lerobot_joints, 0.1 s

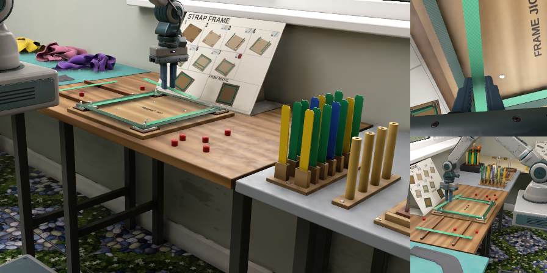R joints 7 50 0 95 0 35 -83, 603 -68 65, 0 0 -100, -97 25 0, 18. Torso joints 525. Base. Camera -549 -1202 422, 73 62 -31, 65 -76 3
{"j1.pos": 6.8, "j2.pos": 49.7, "j3.pos": -0.4, "j4.pos": 95.1, "j5.pos": 0.4, "j6.pos": 35.2, "j7.pos": -82.8, "grip.pos": 16, "t1.pos": 525.4, "forward.pos": 0.0, "left.pos": 0.0, "turn_left.pos": 0.0}

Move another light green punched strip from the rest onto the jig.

{"j1.pos": 12.2, "j2.pos": 52.0, "j3.pos": 2.0, "j4.pos": 91.6, "j5.pos": -2.8, "j6.pos": 36.6, "j7.pos": -92.0, "grip.pos": 0, "t1.pos": 525.4, "forward.pos": 0.1, "left.pos": 0.0, "turn_left.pos": 0.0}
